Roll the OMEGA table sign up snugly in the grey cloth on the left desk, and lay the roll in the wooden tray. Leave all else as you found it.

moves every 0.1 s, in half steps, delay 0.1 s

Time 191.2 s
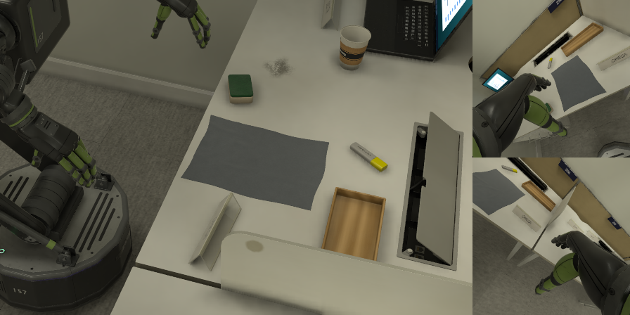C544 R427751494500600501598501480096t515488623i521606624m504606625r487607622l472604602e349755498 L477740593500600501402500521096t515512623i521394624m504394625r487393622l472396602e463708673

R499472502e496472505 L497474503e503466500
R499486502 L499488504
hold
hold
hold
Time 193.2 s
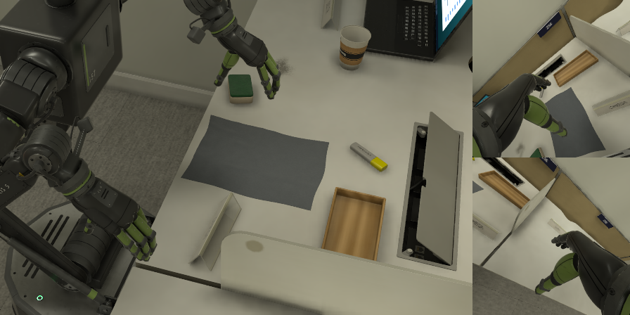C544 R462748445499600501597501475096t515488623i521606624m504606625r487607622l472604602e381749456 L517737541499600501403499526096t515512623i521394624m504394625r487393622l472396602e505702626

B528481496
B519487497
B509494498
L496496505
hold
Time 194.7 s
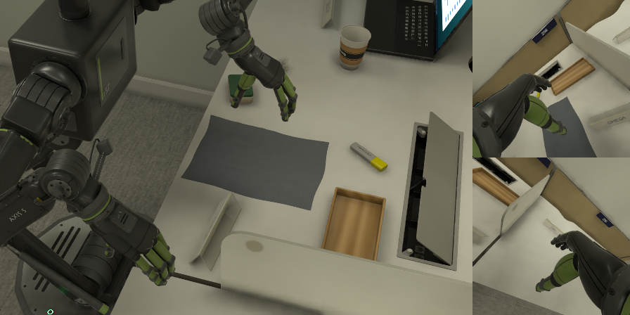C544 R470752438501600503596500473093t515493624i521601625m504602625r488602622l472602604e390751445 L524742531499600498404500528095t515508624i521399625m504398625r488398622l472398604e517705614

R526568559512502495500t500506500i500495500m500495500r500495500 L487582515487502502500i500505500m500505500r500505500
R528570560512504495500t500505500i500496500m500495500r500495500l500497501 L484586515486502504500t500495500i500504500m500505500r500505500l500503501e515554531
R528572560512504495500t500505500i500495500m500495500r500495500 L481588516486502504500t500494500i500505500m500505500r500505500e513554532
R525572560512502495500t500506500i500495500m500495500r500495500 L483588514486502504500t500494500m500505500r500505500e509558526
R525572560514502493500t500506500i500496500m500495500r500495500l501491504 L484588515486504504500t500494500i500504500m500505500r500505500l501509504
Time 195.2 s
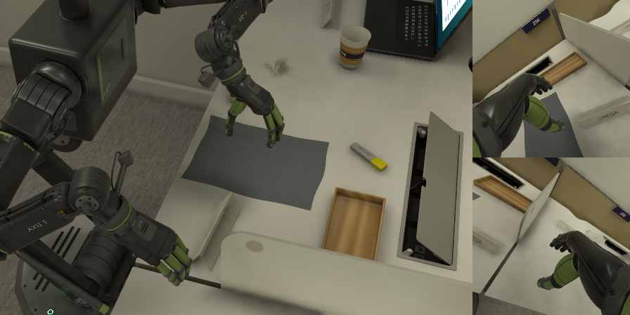C544 R478771454505599514595500470077t515501624i521592626m504594625r488594622l472597606e387760449 L519765534496599485405500530077t515499624i521408626m504406625r488406622l472403606e522719622

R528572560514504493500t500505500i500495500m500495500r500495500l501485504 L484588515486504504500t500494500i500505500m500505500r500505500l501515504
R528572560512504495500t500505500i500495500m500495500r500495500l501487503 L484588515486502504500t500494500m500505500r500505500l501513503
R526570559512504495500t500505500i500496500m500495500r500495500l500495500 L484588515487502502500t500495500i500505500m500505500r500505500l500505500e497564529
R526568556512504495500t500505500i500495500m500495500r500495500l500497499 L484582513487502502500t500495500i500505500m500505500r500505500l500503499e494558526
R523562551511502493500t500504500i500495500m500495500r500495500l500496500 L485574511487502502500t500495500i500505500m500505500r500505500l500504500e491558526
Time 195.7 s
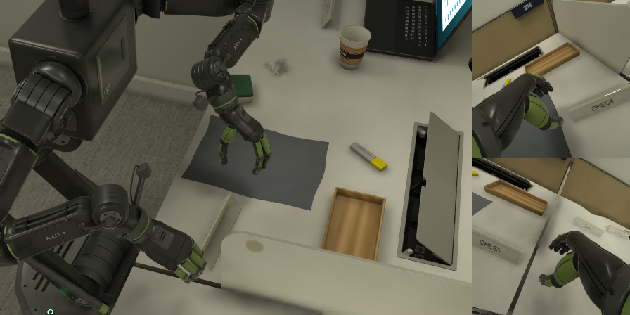C544 R486792471510596526594499467062t515509624i521585625m504586625r488586622l473583609e386768453 L515790537492596473405501532062t515491624i521415625m504414625r488413622l473417609e522737630

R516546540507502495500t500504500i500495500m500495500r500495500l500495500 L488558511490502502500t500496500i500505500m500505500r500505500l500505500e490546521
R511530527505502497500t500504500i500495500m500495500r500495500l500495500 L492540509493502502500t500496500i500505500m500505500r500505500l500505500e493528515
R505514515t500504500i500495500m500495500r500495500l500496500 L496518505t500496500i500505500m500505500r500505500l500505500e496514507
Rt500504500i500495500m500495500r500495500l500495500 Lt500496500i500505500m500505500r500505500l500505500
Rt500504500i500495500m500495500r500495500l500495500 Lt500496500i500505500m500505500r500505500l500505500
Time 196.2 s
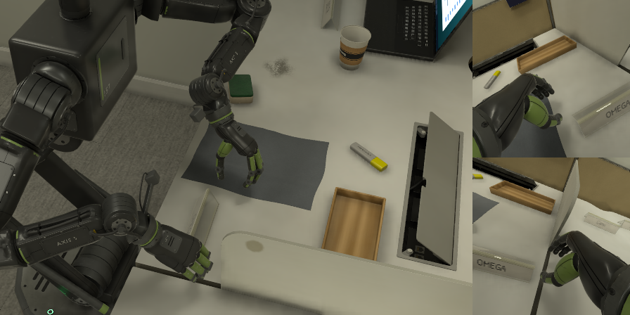C544 R489801479514594531594498465048t515515624i521577625m504579625r488579622l473576609e387774457 L513801538490594467406502534047t515484624i521423625m504421625r488421622l473425609e520748635

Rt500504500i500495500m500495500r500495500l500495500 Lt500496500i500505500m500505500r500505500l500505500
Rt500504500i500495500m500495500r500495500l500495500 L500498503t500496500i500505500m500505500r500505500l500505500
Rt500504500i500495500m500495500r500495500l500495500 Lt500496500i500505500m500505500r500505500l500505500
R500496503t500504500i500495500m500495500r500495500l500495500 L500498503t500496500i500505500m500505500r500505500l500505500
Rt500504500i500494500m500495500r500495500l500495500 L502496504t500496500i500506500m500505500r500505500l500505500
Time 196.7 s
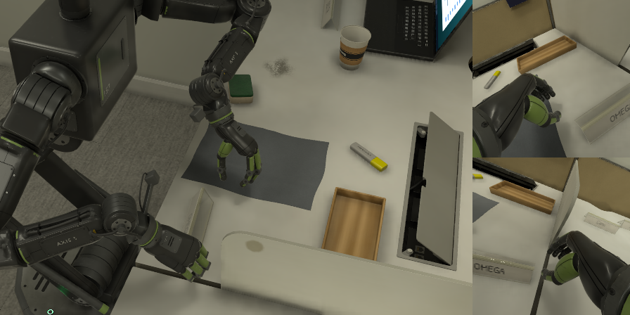C544 R489801479514594531594498465034t515521624i521569626m504571625r488571622l473568609e387774457 L513801538490594467406502534034t515479624i521431626m504429625r488429622l473433609e520748635

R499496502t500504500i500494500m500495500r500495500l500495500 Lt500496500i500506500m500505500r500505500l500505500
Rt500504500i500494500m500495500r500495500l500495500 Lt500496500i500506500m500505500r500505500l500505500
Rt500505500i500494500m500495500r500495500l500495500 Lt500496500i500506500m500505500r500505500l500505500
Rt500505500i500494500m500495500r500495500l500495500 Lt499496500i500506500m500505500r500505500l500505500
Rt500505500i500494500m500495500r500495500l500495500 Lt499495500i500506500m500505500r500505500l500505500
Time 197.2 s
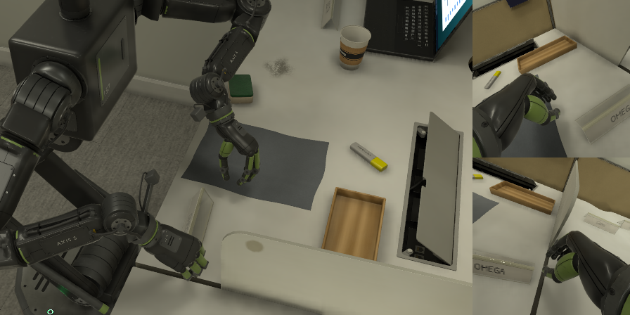C544 R489801479514594531594498465019t515527624i521560626m504563625r488563622l472560609e387774456 L513801539490594467406502534019t516473624i521440626m504437625r488437622l472441609e520747636

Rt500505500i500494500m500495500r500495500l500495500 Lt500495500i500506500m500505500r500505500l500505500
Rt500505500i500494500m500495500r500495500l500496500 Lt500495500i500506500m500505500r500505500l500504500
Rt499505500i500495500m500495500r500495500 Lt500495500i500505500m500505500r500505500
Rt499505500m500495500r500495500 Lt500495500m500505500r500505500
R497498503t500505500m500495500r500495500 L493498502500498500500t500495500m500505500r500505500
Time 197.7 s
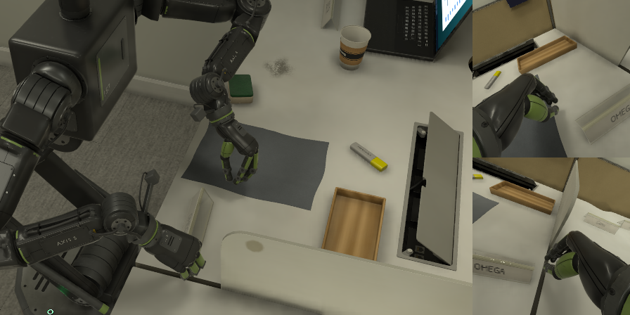C544 R489801479514594531594498465004t515535624i521552626m504555626r488555622l472553609e387774456 L513801539490594467406502534004t515466624i521448626m504445626r488445622l472447609e520747636

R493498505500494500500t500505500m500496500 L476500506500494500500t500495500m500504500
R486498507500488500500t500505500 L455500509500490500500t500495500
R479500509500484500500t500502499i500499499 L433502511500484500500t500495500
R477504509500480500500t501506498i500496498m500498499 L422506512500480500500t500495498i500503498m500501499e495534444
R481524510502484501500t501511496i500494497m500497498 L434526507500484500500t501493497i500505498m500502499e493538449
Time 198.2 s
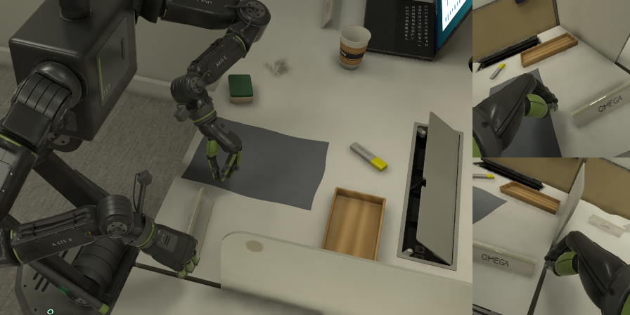C544 R486801480510594532597498475000t515540624i521551626m504550626r488551622l472553609e384773457 L502801540493594466403501524000t515460625i521448626m504450626r488449622l472447609e520752631

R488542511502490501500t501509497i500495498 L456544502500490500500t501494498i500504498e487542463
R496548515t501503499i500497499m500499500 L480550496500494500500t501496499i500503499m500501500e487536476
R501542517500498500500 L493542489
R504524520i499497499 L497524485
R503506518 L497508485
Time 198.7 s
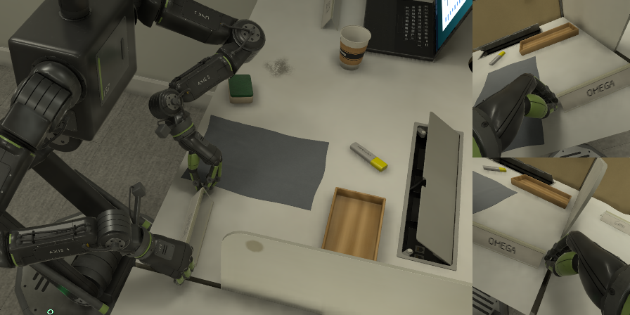C544 R484812483507594534598499482000t515541624i522551625m504549625r488551622l472553609e381775460 L494812539496594466401502517000t515459624i522449626m504450625r488449622l472447609e517761622

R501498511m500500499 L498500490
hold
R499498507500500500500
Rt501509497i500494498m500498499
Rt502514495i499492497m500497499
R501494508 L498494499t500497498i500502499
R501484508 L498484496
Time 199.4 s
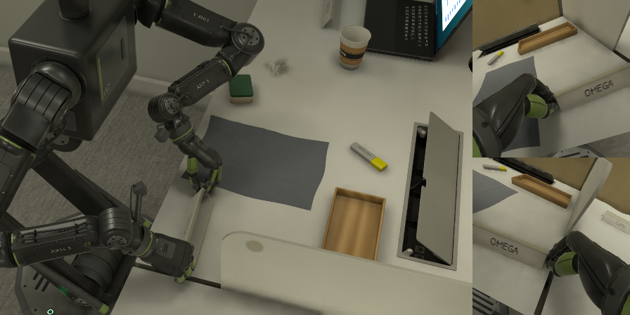C544 R484812484508594533598498481000t514542624i521550625m504549624r488551622l472553609e382776460 L494813538496594466401502517000t515459624i521449625m504450625r488449622l472447609e516762620

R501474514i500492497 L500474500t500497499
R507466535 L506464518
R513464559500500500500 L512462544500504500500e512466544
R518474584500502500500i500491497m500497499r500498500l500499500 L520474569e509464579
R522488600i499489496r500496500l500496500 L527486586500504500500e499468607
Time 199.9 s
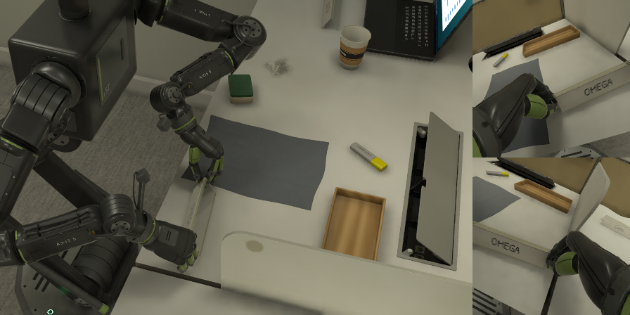C544 R486806490508594533598499480000t514543623i521551625m504549625r488551622l472553609e386777459 L496807543496594466401502517000t514460624i521450625m504451625r488449622l472447609e518758625

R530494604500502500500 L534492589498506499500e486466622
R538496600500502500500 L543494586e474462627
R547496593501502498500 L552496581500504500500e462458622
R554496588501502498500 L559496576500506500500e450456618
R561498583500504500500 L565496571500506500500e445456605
